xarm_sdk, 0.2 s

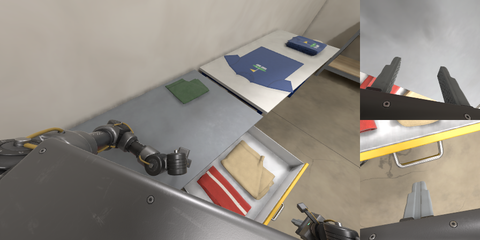R 263 -484 806, 19 -4 -98, 83 -53 18, 0. L 339 84 890, 42 -1 -91, 91 -1 42, 62. Base. Head 20 54. Camera 119 25 1553, 55 20 -81, 34 -94 0
right.set_servo_cartesian([263.5, -484.4, 806.0, 169.7, -4.0, 58.2])
right.set_gripper_position(0)
left.set_servo_cartesian([338.8, 84.1, 890.0, 155.1, 0.0, 89.2])
left.set_gripper_position(477)
base.move(0.0, 0.0, 0.0)
head.move(20.1, 54.3)

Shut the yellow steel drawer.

right.set_servo_cartesian([267.6, -498.9, 790.7, 169.8, -6.3, 58.2])
left.set_servo_cartesian([338.6, 84.2, 890.1, 155.0, 0.0, 89.2])
head.move(19.9, 54.3)
